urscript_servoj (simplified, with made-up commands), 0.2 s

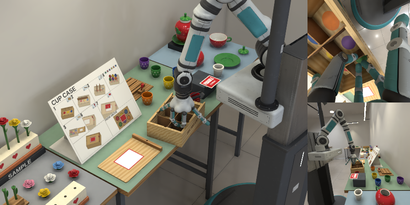R joints -49 31 134 -1 14 -59, 297 271 69, 1 0 -100, -33 95 0, 14, tips 0 -17 148, 110 -36 132, 8 11 146, -8 11 146, -112 -36 130. Torso joints 753. Base. Camera -849 1550 1435, 58 -56 -59, -70 -71 -1
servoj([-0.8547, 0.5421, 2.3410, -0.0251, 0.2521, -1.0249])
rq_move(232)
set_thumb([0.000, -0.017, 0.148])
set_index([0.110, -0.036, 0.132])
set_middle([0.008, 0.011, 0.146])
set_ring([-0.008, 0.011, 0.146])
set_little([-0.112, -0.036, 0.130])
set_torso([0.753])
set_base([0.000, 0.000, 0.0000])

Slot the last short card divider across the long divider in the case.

servoj([-0.8482, 0.4832, 2.3541, -0.0025, 0.2988, -1.0534])
rq_move(241)
set_thumb([0.000, -0.008, 0.144])
set_index([0.113, -0.037, 0.128])
set_ring([-0.009, 0.011, 0.146])
set_little([-0.111, -0.036, 0.131])
set_base([0.000, 0.000, -0.0002])
